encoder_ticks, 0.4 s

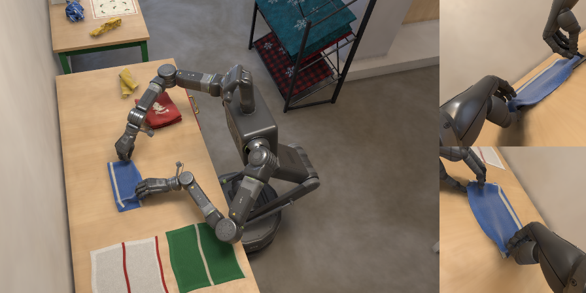R joints 95 38 -88 92 73 -54 21, 602 -106 812, 0 0 -100, 80 60 0, 0, tips 16 49 121, 23 55 126, 3 53 125, -12 48 122, -27 50 109. L joints 63 43 -78 120 -15 -65 83, 571 99 808, 63 -11 -77, -76 12 -64, 31, tips 15 -24 124, 21 -70 125, 4 -71 125, -12 -71 122, -28 -72 109. Torso joints 173. Base. Camera 604 1096 2383, -23 -58 -78, -95 29 6
3126,2484,1045,3091,2881,1439,2287,0,16,49,121,23,55,126,3,53,125,-12,48,122,-27,50,109,2770,2537,1166,3410,1880,1306,2990,31,15,-24,124,21,-70,125,4,-71,125,-12,-71,122,-28,-72,109,173,0,0,2048

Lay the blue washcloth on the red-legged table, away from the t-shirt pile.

3126,2484,1045,3091,2881,1439,2287,0,20,76,105,19,34,115,5,44,120,-12,48,122,-27,50,109,2774,2532,1170,3393,1886,1319,2988,32,16,-23,125,21,-70,125,4,-71,125,-12,-70,122,-28,-73,109,173,0,0,2048
